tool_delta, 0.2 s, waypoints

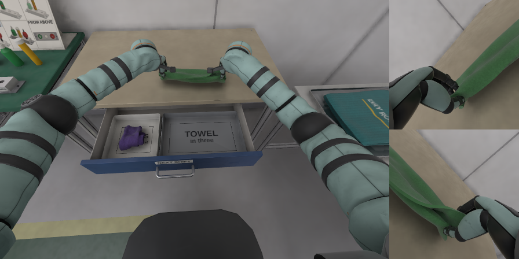R 120 429 566, 0 99 17, 3 -17 98, 3, tips 13 30 104, 18 46 106, 4 47 105. L -131 429 572, 1 99 17, -3 17 -98, 7, tips 15 -32 103, 19 -52 105, 4 -50 105. Base. Head -3 49. Camera 629, 1 83 55, 100 -1 0

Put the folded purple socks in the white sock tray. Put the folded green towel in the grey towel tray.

R500500423506500500497t504531484i498477489m500490495 L500500424491500500493t500482492i499514494m500508497 B499500500 E500501
